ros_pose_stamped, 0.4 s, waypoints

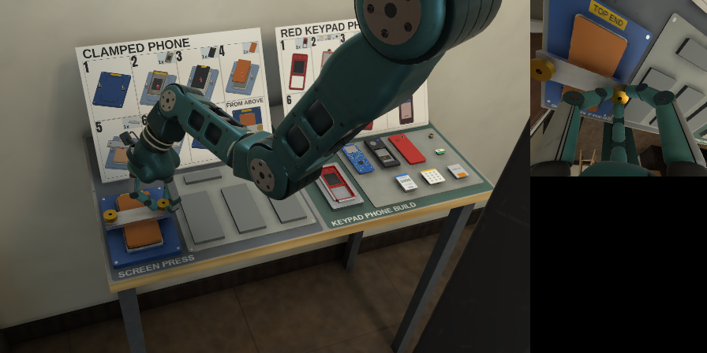R 513 37 45, -5 -7 -100, -47 -88 9, 22, tips 0 -18 153, 18 10 152, -17 10 153. Base. Camera -151 439 818, 51 -54 -67, -68 -73 7
pose: {position: {x: 0.5131, y: 0.0369, z: 0.0453}, orientation: {x: 0.969, y: -0.242, z: -0.017, w: 0.040}}
gripper: {position: 0.0217}
thumb: {thumb_x: 0.0000, thumb_y: -0.0180, thumb_z: 0.1526}
index: {index_x: 0.0177, index_y: 0.0102, index_z: 0.1523}
middle: {middle_x: -0.0165, middle_y: 0.0096, middle_z: 0.1529}
base: {forward: 0.0000, left: 0.0000, turn_left: 0.000}

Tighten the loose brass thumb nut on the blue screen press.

pose: {position: {x: 0.5144, y: 0.0363, z: 0.0460}, orientation: {x: 0.807, y: -0.590, z: -0.022, w: 0.027}}
gripper: {position: 0.0067}
thumb: {thumb_x: 0.0000, thumb_y: -0.0071, thumb_z: 0.1473}
index: {index_x: 0.0027, index_y: 0.0042, index_z: 0.1448}
middle: {middle_x: -0.0006, middle_y: 0.0016, middle_z: 0.1439}
